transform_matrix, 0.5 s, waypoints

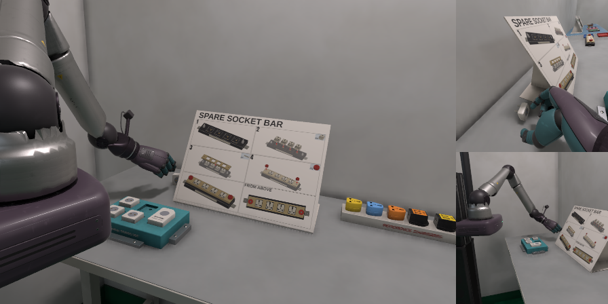R 547 280 73, 62 34 -71, 48 -88 0, 29, tips 15 16 124, 15 77 126, 7 44 74, -10 40 66, -22 39 59. Base. Camera -75 -465 412, 76 59 -28, 62 -78 5
matrix: 0.620 0.478 0.622 0.547 0.339 -0.878 0.337 0.280 0.707 0.002 -0.707 0.073; gripper: 0.029; thumb: 0.015 0.016 0.124; index: 0.015 0.077 0.126; middle: 0.007 0.044 0.074; ring: -0.010 0.040 0.066; little: -0.022 0.039 0.059
base: 0.000 0.000 0.000

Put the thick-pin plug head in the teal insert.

matrix: 0.620 0.478 0.622 0.583 0.340 -0.878 0.337 0.274 0.707 0.003 -0.707 0.063; gripper: 0.041; thumb: 0.015 0.009 0.124; index: 0.015 0.085 0.126; little: -0.021 0.039 0.059
